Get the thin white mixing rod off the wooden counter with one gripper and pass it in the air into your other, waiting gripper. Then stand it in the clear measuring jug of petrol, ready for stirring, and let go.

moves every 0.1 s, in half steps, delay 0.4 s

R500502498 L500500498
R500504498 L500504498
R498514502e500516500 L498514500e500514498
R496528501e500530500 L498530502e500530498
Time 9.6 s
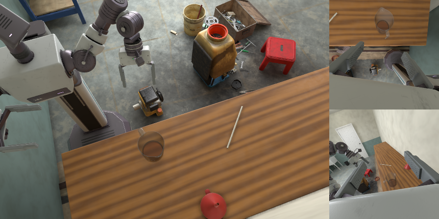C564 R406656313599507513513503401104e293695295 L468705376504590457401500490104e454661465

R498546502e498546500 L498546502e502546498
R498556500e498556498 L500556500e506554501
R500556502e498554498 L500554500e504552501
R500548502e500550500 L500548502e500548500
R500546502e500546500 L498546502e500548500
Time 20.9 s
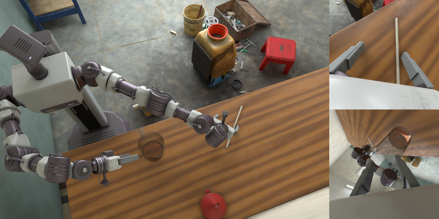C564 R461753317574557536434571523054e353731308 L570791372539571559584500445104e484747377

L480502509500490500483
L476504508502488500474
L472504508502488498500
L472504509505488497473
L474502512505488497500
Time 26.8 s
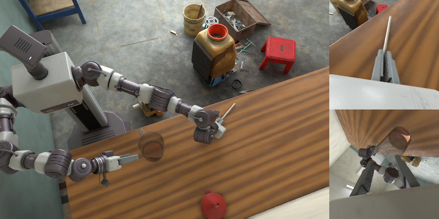C564 R461753317574557536434571522054e346719306 L564795377550563559576500435006e487753385

R540468527 L505470495500510500500
R555454536496500499500 L510464489502520498500
R562448541496500501500 L521458483502528498500
R560450541496500501500 L528456476500534498500
R547460532 L529460474500532498500
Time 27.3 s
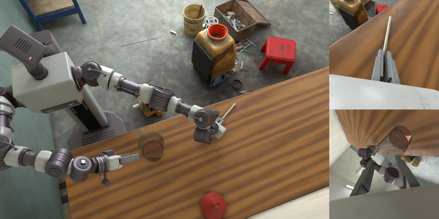C564 R462752318574557536434571522054e345712309 L564794377550563559576500435006e487752385

R531472523498500500500 L522470475500526498500
R516484511 L515482482502516498500
R506492503 L506492491500508500500
hold
hold
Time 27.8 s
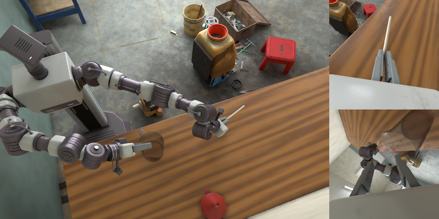C564 R476741326573559535433571520054e360708322 L570785373562562547560500420006e488750389

hold
L504490487501510496500
L513484472503520494500
L520478453503536492500
L521476437501548492500
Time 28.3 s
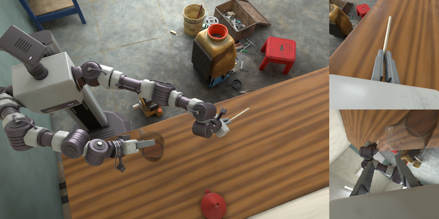C564 R478739328573559535433571520054e362707325 L572783370566562542554500416006e489750391

L511474425502558490500
L494472418502564488500
L471468420502566488500
L453466431502566490500
L436464445504566490500
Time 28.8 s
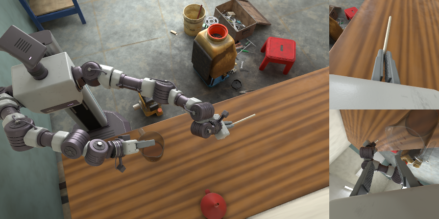C564 R478739328573559535433571520054e362707325 L575780362575559529536500407006e490751395

L426462457504568490500
L418462468504568490500
L413460475503566492500
L406460482503566492500
L403460488503568492500
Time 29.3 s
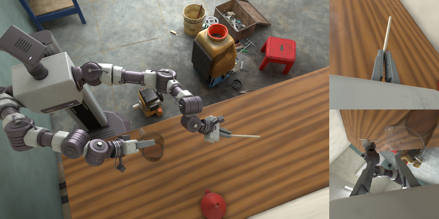C564 R478739328573559535433571520054e362707325 L569773345585551488485501401006e492752412

L398460493505570493500
L393460498505570493500
L388458503507568493500
L381458508510568491500e463462575
L378456514512568492500
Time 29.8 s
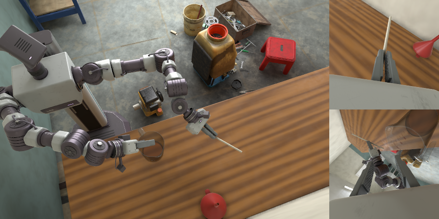C564 R478739328573559535433571520054e362707325 L549764340571546447437507422006e490743437

L375456520513566492500
L374454524513562492500
L374452524515558492500
L378452524515550492500
L387454522515542492500
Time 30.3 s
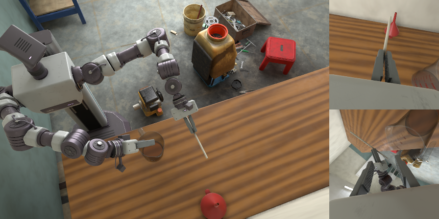C564 R478739328573559535433571520054e362707325 L523755341537548420407516467006e482733456

L400456514513532492500
L414460506512524492500
L431464499509514493500
L446468493507508495500
L461474491505504497500
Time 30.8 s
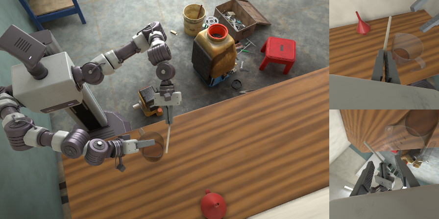C564 R478739328573559535433571520054e362707325 L495745347504556417404524511006e478728461

L473480491
L485488493
L493494495500500500500
hold
L498498498
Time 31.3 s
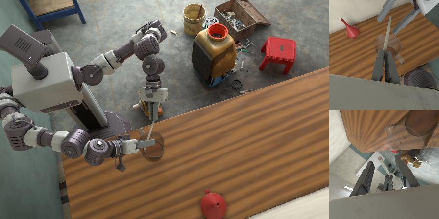C564 R478739328573559535433571520054e362707325 L479737347498562422407528524006e478721457

hold
R498500500500500500460
R498500498500500500460
R496500497500500500460
R496500497500500500460
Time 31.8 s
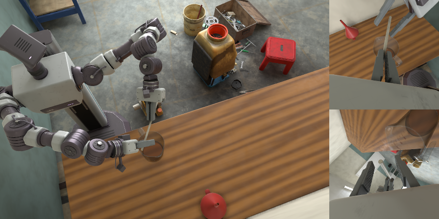C564 R478739328573559535433571520054e362707325 L478735347498562422407528525006e478718457

R498500500500500500464
R498500500
hold
hold
hold
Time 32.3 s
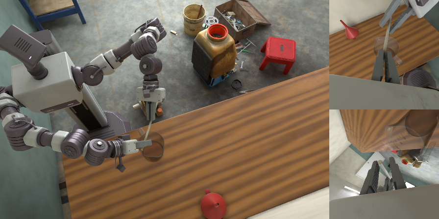C564 R478739328573559535433571520023e362707325 L478735347498562422407528525006e478718457

hold
hold
hold
hold
hold
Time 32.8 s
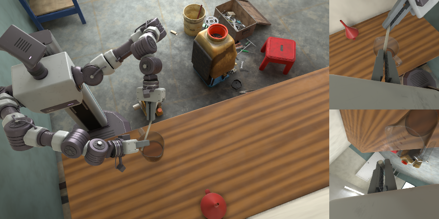C564 R478739328573559534433571520006e362707325 L478735346498562422407528525006e478718457

R497500495
hold
hold
hold
L498500500500500500525
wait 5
L499494504500500498538
L500486514
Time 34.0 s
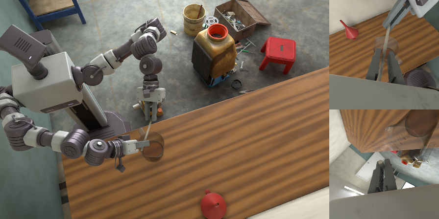C564 R478739328573559534433571520006e362707325 L478735347498562422407528525023e478719457

L499474528
L497462540
R493496495494500499500 L499450553
R484490485486500498500 L500440563e468482535
R470480471474498496500e468458499 L499438565
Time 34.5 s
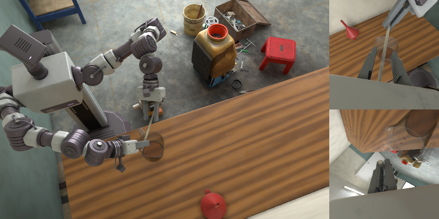C564 R478739328573559534433571520006e362707325 L478734348498562422407528525040e477718458

R460470459461496493500 L498442559
R452456447448494493500 L498454546
R449446439439494492500 L497468532e472480522
R458436434433494491500 L499482516e479484515
R471430432431494490500 L499492506e488492508
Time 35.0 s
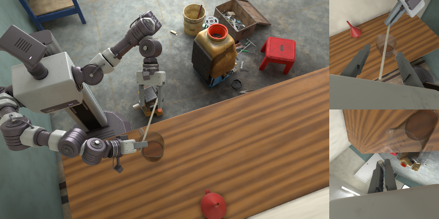C564 R476738325574561530434574513006e359704325 L478723361498562422407529525070e471715465

R490424438431494490500 Le495496503
R509424447433494491500
R519432461439494492500
R521452473448496493500
R515474484461496493500
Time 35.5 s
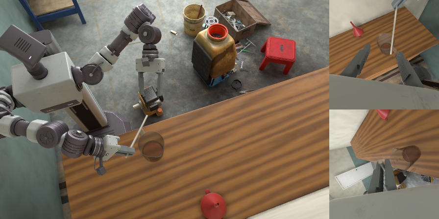C564 R466725312577563502440575472006e348687329 L478715368498562422407529525070e465710470

R507492493470498495500
R500502500482498497500
hold
hold
hold
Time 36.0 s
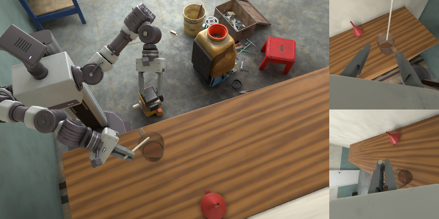C564 R469711304581554478445557438006e350680340 L478716368498562422407528525070e465710470

hold
hold
R498502498 L501500496
R501502496 L501502494
hold
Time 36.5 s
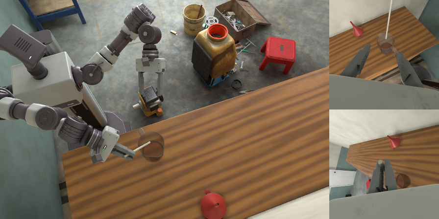C564 R469711304582551474447552433006e349679341 L478716368498562422407528525070e465710470

R499502496
hold
hold
R500516502
R503538505
R508568512e505518481
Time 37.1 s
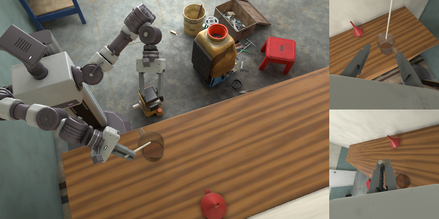C564 R470712304582551474447552434006e349679341 L479716368498562422407528525070e465710470

R510586514
R511594518
R509592518
R509584518
R508576515e518532479
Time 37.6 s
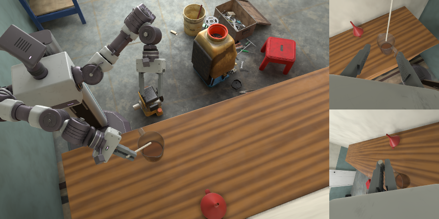C564 R470718305582551474447552434006e349681339 L478716368498562422407528525070e465710470

R506568513e518532479
R504558511498500500500e514534476
R505548509e512532478
R503540507
R501530504
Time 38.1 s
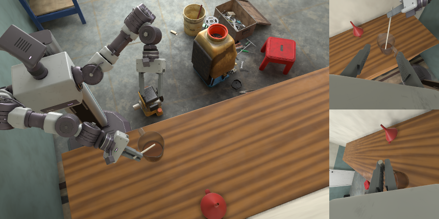C564 R473738310582551474447552434006e353687334 L478716368498562422407528525070e465710470

R502522502
hold
hold
hold
hold
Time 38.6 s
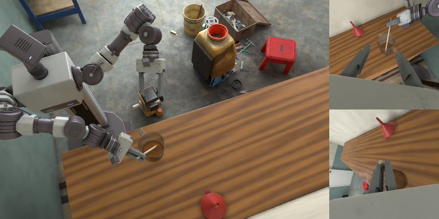C564 R474750312582551474447552433006e356694330 L478716368498562422407528525070e465710470

R500504500500500500535
hold
R498502498
hold
hold
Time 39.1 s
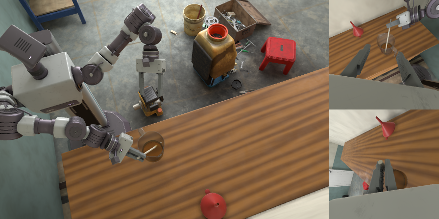C564 R474750312582551474447552433007e356694330 L478716368498562422407528525070e465710470

hold
hold
hold
R494496499500500500540
R484488501500500500540
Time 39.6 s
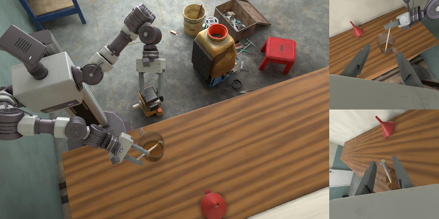C564 R474751313582551474447552433042e356694329 L478716368498562422407528525070e465710470

R471474505500500500540
R456462511500500500540
R441448514500500500540
R428438518500500500539
R424436520e427442514
R428440520e430446517
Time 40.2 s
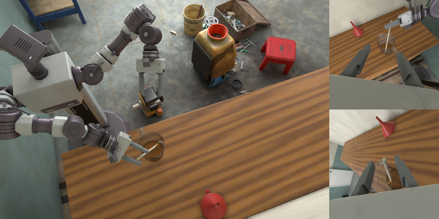C564 R472749313582551474447552433056e354692329 L479716368498562422407528525070e465710470

R442452517
R460464509
R475480504
hold
hold
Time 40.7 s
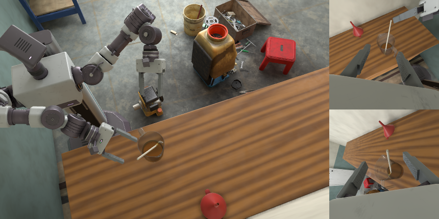C564 R456735318582550474447552433101e338680331 L478716368498562422407528525070e465710470

hold
hold
hold
hold
hold
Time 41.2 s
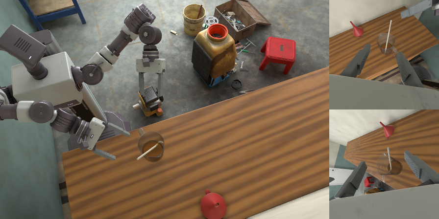C564 R451730320582550474447552433104e332676332 L478716368498562422407528525070e465710470

hold
hold
hold
hold
hold
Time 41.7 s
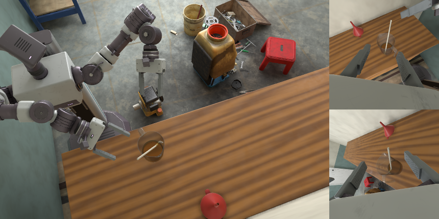C564 R451730320582550474447552433104e332676332 L478716368498562422407528525070e465710470

hold
hold
hold
hold
hold
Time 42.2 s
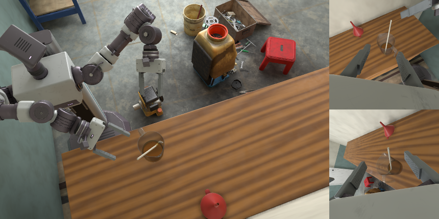C564 R451730320582550474447552433104e332676332 L478716368498562422407528525070e465710470

hold
hold
hold
hold
hold
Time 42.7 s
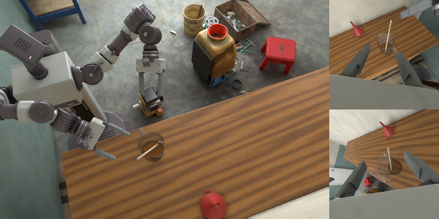C564 R451730320582550474447552433104e332676332 L478716368498562422407528525070e465710470

done
